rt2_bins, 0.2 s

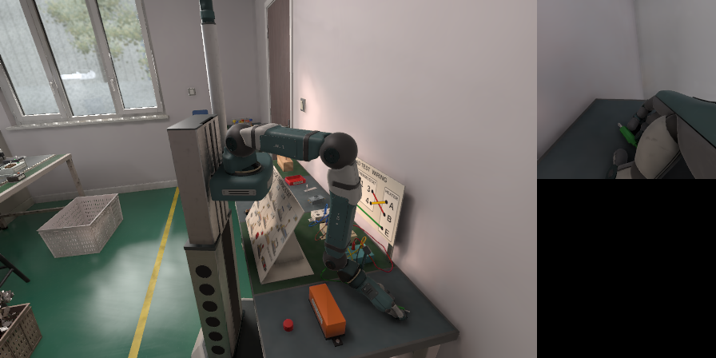R 557 -250 800, 74 19 -64, 24 -97 0, 20, tips 16 22 106, 17 71 108, 6 43 74. Base. Camera 234 -839 1491, -10 91 -40, 100 9 -4

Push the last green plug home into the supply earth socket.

0 131 135 128 128 128 130 201 128 128 128 128 128 128 128 128 128 128 128 128
